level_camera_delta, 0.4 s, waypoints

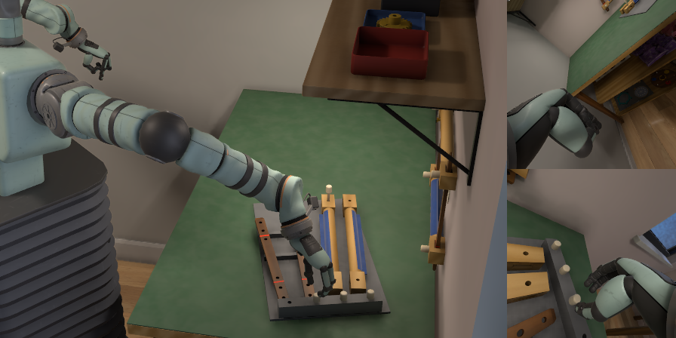R 120 1007 1170, 1 100 0, 58 0 -82, 26, tips 13 20 104, 20 59 105, 6 58 106. L -454 926 2003, 0 100 0, -99 0 -10, 0, tips 18 -37 68, 15 -39 104, 5 -37 63. Base. Camera 1084, 0 53 85, 100 1 0

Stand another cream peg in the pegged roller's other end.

R500515502500500500501t500500500i500500500m500500500 L500500500t500499500i500499500m500500500 B500500500
